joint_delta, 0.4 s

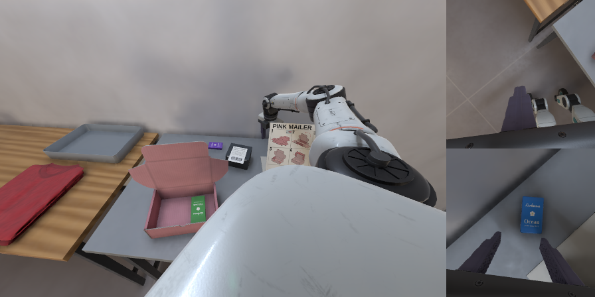R joints 84 82 -114 46 -83 65 -104, 298 -793 841, -8 -21 -97, -94 34 0, 78. L joints 118 56 -101 116 -74 92 -122, 408 241 1067, 7 -1 -100, 0 -100 1, 0. Torso joints 385. Base. Head -55 40. Camera 119 -70 1364, 44 -63 -64, -82 -57 0

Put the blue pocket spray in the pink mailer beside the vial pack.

R474531504475531483447500 B500500500
